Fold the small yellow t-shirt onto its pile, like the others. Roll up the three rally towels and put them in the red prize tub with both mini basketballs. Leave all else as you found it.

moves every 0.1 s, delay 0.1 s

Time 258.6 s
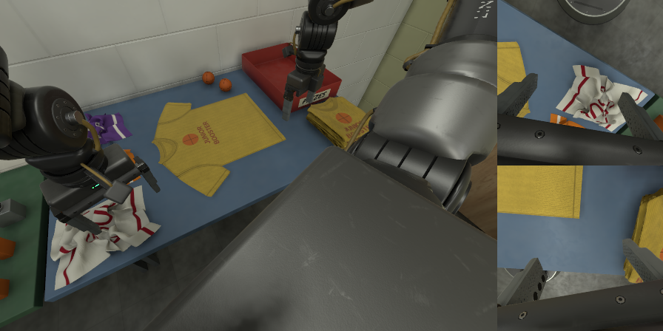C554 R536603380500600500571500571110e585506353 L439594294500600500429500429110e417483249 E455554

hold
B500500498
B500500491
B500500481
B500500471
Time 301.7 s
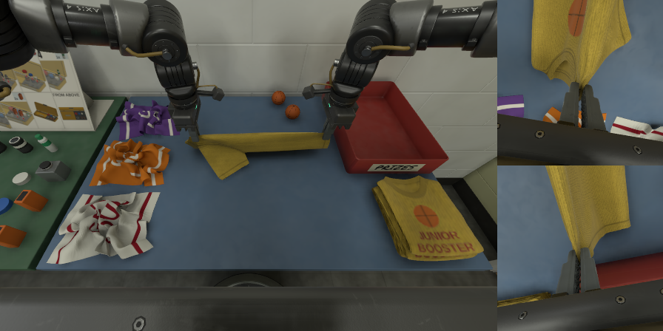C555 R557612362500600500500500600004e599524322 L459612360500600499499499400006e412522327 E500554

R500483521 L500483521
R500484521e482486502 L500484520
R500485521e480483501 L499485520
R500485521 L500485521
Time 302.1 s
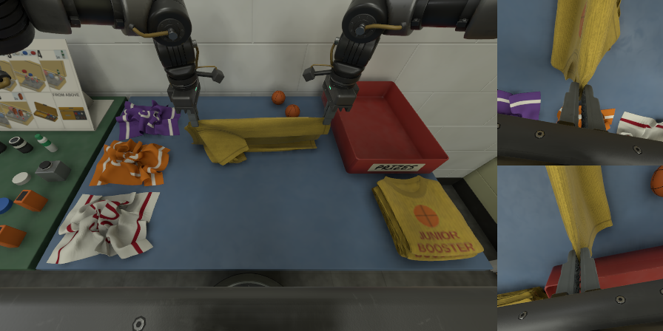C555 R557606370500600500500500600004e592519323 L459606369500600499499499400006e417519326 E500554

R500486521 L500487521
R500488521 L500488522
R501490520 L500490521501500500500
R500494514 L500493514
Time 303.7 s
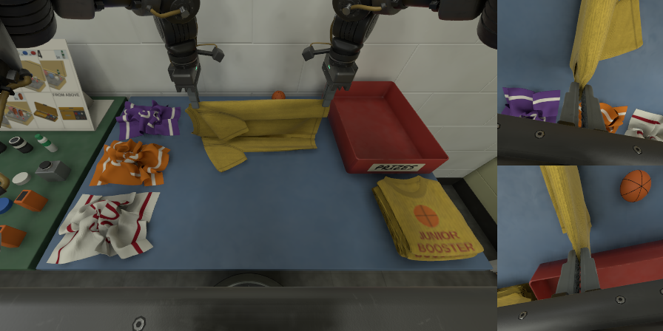C555 R557600380500600500500500600004e583518325 L459600379500600500499500400006e425517327 E500554

hold
hold
hold
hold
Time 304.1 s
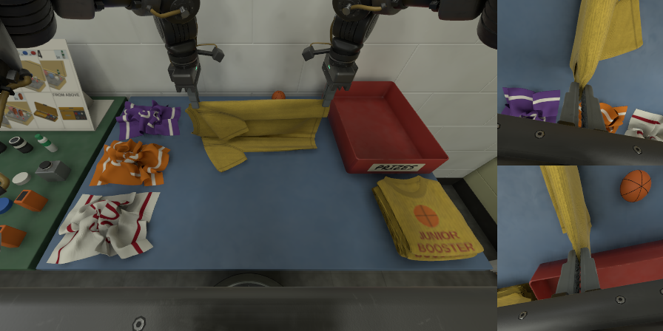C555 R557600380500600500500500600004e583518325 L459600379500600500499500400006e425517327 E500554

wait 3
R500503496 L500504497
R500507493 L500508494
R501511490 L500511491
R501511489 L500510490
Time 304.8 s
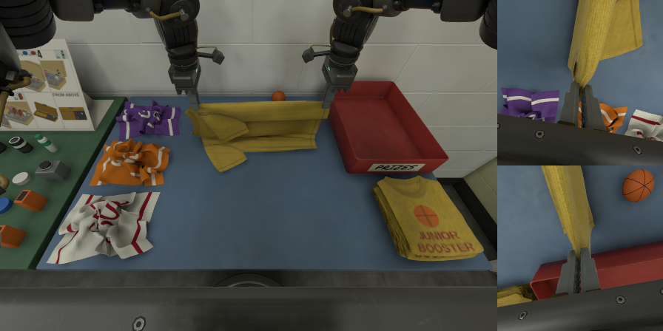C555 R557602379500600500500500600004e585519325 L459602377500600500499500400006e423518327 E500554

R501512487502500500500 L500512488501500500500
R500513485503500500500 L499513485503500500500
R500515482506501500500 L499515483505500500500
R500515482508500500500 L500515482508500500500
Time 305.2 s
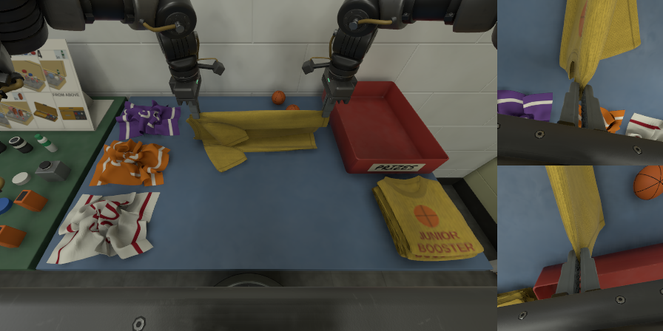C555 R557607373500600503500497600004e593521323 L459607372500600503499503400006e417520327 E500554

R500516481509500500500 L500516481509500500500
R500515481508500500500e520504493 L501515481509500500500
R500515482508500500500e516504494 L500515482508500500500
R500515483508500500500 L500515483508500499500
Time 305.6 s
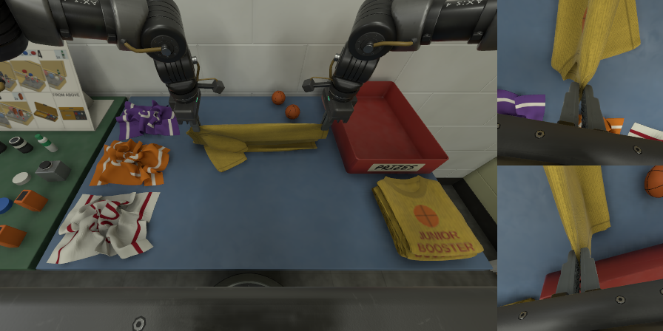C555 R557614366500599515500485599004e602523320 L459614365500599515499515401006e409523326 E500554

R500516484508500500500 L500515484507500499500
R500515484507500500500 L500515484507500500500
R500515485507500500500 L500515484508500500500
R500515485508500501500 L500515485508500500500
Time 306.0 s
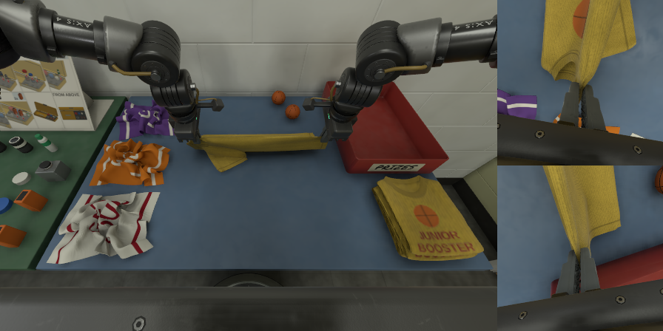C555 R557620360500597525500475597004e606526319 L459620358500597525499525403006e406526326 E500554

R500514485508500500500 L499515486508500500500
R500514486508500500500 L499515486508500500500
R500513487508500500500 L500513487508500500500
R500514487508500500500 L500513487508500500500
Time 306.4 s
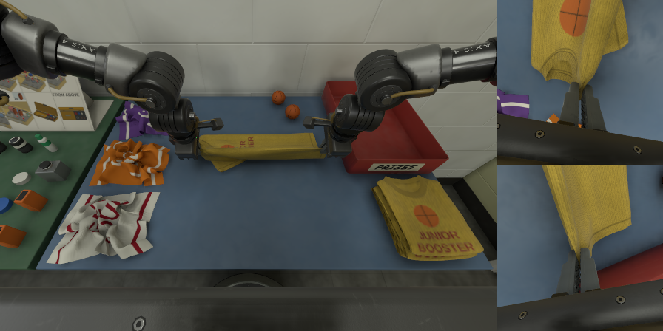C555 R557626354500593536501464593004e608531319 L459626353501593536500536407006e406530328 E500554

R501513488508500500500 L500513487508500501500
R500513488508500500500 L500513488508500501500
R500512489508500500500 L500512489508500500500e518509506
R500511489507500500500 L500511490507500500500
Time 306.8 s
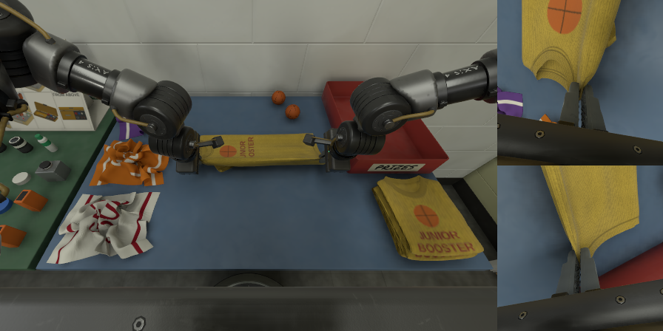C555 R557631349500589546501454589004e608536321 L459631348500589546499546411006e411534330 E500554

R500511490507500499500e489508507 L499511490507500500500
R500510491507500499500 L500510490506500500500
R500510492506500500500 L499510491506499500500
R500508493505500500500 L500508493506499500500
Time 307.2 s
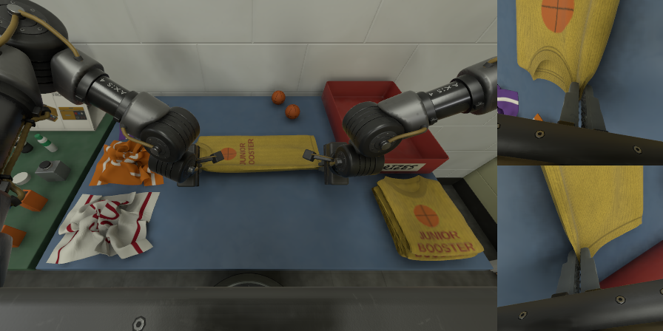C555 R557635345500584554500446584004e604540323 L459635344501584554500554416006e419538332 E500554

R501505495 L500505495504500501500
R501502498502500500500
R500500499
hold
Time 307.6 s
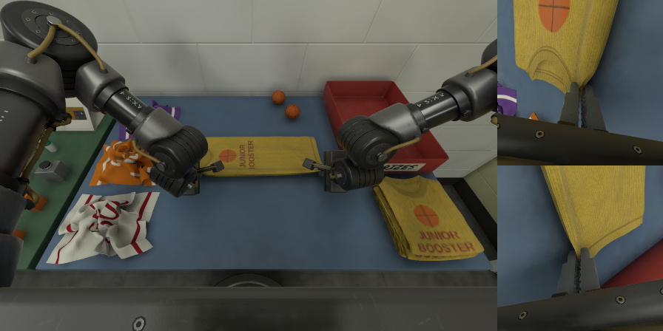C555 R557637344500582557500443582004e602542324 L458637342500582557500557418006e424540333 E500554

hold
hold
hold
L500500500
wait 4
R500499500500500500510 L500499500500500500510
R500498500500500500516 L500498499500500500515
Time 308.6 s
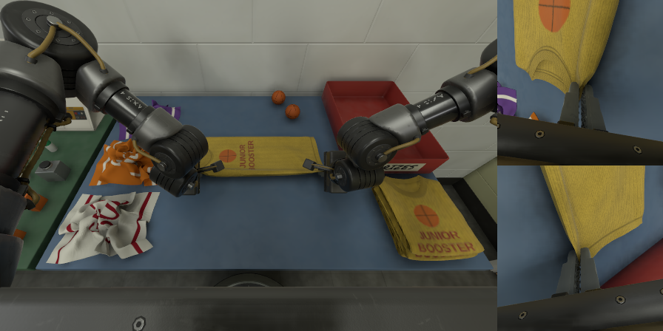C555 R557637343500582557500443582004e602542324 L459637342500582557500557418006e424539333 E500554

R500497499 L500497499
R500496498500500500509 L500496498500500500518
R500493496499500500500 L500494496499500500500
R500491494498500500506 L500491494498500500506
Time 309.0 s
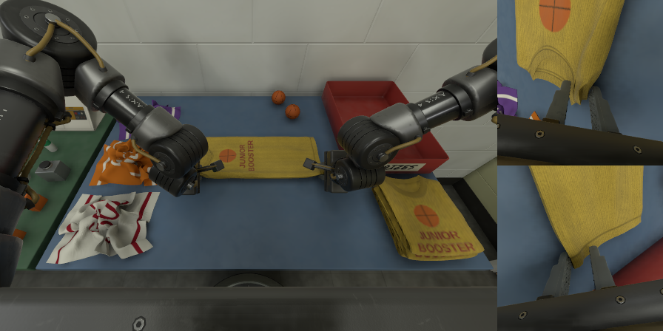C555 R557636343500582557501443582027e602540324 L459635342500582557500557418027e424538332 E500554

R500488491496500500500 L500488491496500500500
R500485488494500500507 L500485489494500500507
R500481486493500500500 L500481485493500500500
R500481485493500499500 L500480485493500500500
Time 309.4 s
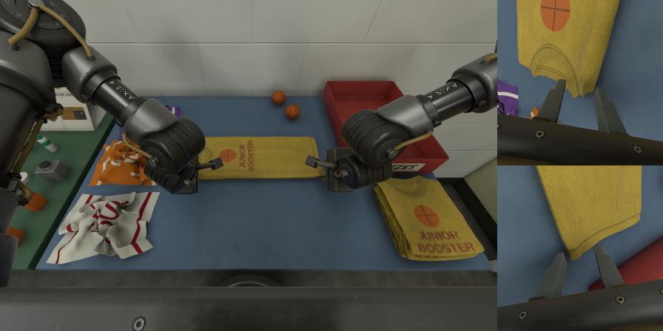C555 R557630339500585552501448585040e602533323 L459630338500585552500552415040e422531331 E500554

R500487490495500499500 L500487489495500500500
hold
L500500500
R500500500
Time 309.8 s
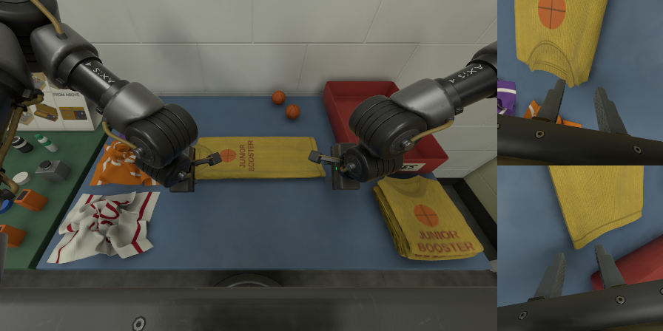C554 R557626336501588547500453588040e602528322 L459626335500588547500547412040e421527330 E500554

hold
hold
R497496512496493497503 L504497499499494496503
R494492524493487494507 L508495500497487493507
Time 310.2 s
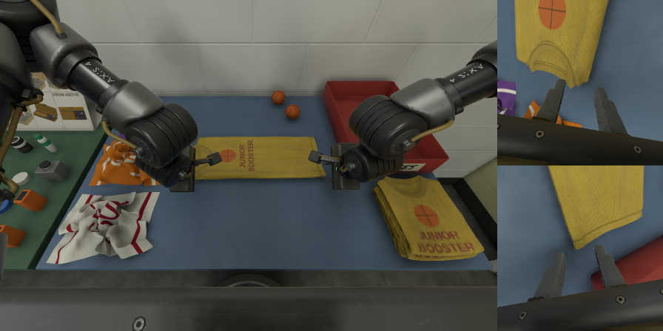C554 R557626336501588547499453588040e603528322 L459626335500588547500547412040e421527330 E500554

R492490531491484493500 L511494501497484492500
R491491530491483493503e500491498 L512494501497484492503e508490497
R489492529491483494500e494492501 L512495500497484492500
R488493527492483494503 L512496500498483492503
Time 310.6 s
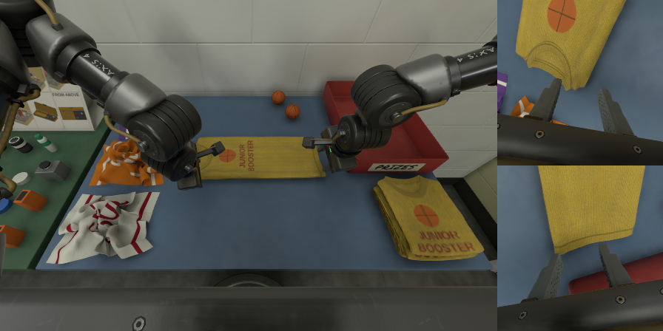C555 R553622348500593536476466591050e604525320 L463624335500590544524542413050e423523329 E500554

R487494526493483495500 L512497500498484492500
R488496525493483495503 L513497500497484493503
R487496524493483496500 L514497501497484493500
R486497521493483496504 L515498500497485493503
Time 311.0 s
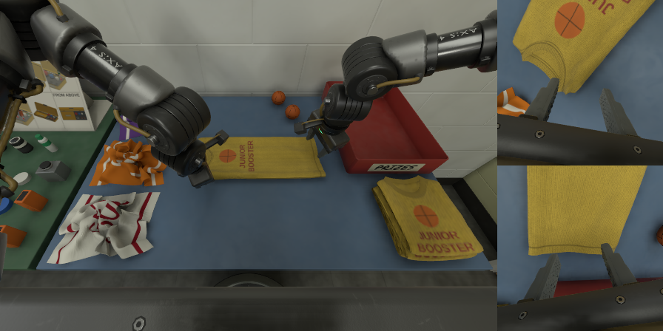C555 R549621358500597525453478585056e598524323 L468623335500592540548535419056e426522329 E500554

R485498520494483496500 L515499500498485493500
R484498519494483497503 L515499500498485494504
R484499517494484497500 L515500501498485494500
R484499515495484498503 L515500501498485494503
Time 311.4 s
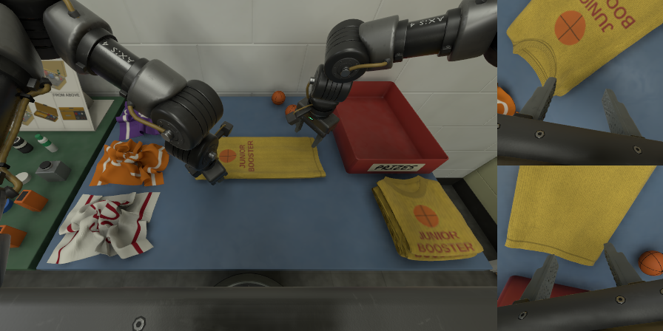C555 R542620366500599516433488573063e588525326 L474622335500593537566528431063e430522329 E500554

R483500513495484498500 L516500500498485494500
R483499512495484498500 L516499500498485494500
R481500510496484498500e469499505 L518500501497484494500
R478502509496483499500e467499504 L520502503497484494500
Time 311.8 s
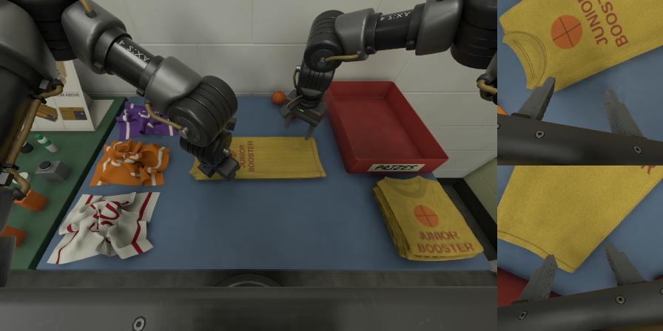C555 R536620371500600508418495557066e576525329 L480622335500594534582520446066e435523329 E500554

R474505509496482499500e464503504 L523504503497484494500
R470506509496481499500 L525505504498483494500
R467509508496481500500 L526506505498482494500
R467510507496482500500 L526507506497482495500
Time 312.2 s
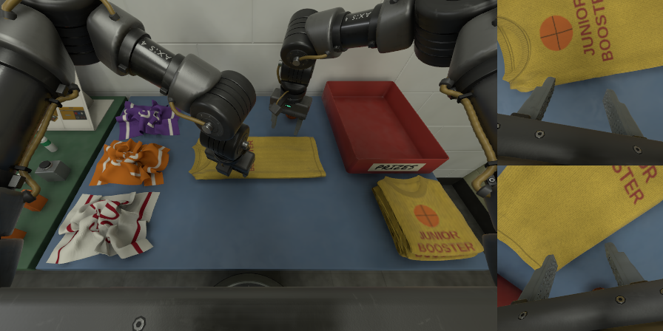C555 R525621375500600502406499535066e561527330 L490624337500595531593511466066e442526330 E500554

R468512506496483500500e460521502 L526508507497483495500e521509500
R468512506497484500500e460524500 L525510506498484495500
R472513504497486500500e464526499 L522510507499486496500
R477513503498488500500 L519510506499489496500
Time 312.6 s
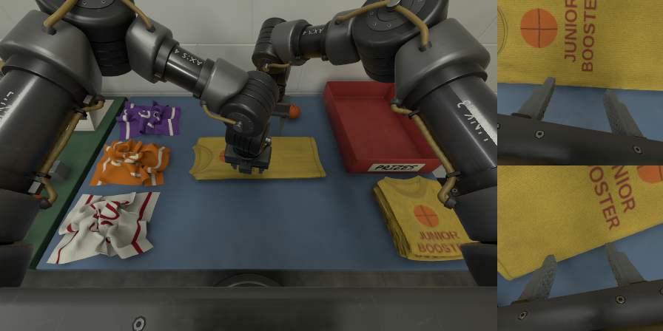C555 R512626377500600497401500512066e545536330 L500627339500596527599503489066e450530330 E500554

R482512503499491500500 L514509505499492497500
R488512502499494500500 L509510504499495498500
R494511501 L504510504
R499511500500499501500 L502511504500499500500
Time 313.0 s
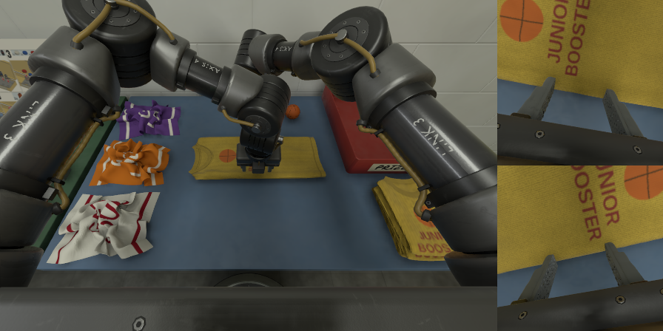C555 R506631378500600494400500501066e536542329 L505631341500597526600500499066e453535330 E500554

R500512500e501512501 L500511503
R501512500e500514500 L500512503
R500511500 L500511502
R500510500 L500509502
